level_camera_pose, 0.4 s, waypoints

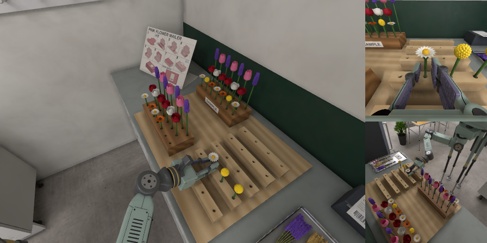R 88 549 290, 82 34 46, 48 0 -88, 24. Base. Camera 645, -2 74 68, 100 2 0
R522637323582534546548500412024 B500500500

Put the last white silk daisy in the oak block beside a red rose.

R522637323582534545548500412006
